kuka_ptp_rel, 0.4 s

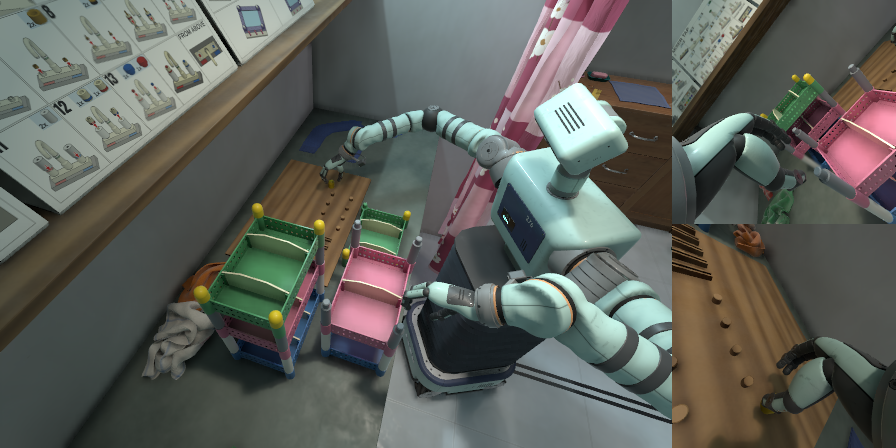R joints 38 80 -34 88 87 -54 32, 561 -460 76, 0 1 -100, 100 3 0, 37, tips 12 14 105, 20 64 106, 6 64 105. L joints 131 103 -96 121 115 -56 36, 487 257 389, 27 -11 -96, -85 45 -29, 38, tips 12 -14 104, 20 -65 105, 6 -65 105. Torso joints 205. Base. Camera 693 498 935, -10 -64 -76, -99 12 3

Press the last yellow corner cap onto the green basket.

R: PTP_REL {A1 -0.87, A2 -0.54, A3 0.57, A4 -5.45, A5 2.54, A6 1.72, A7 -6.05}
R: GRIP(37.7)
L: GRIP(38.6)
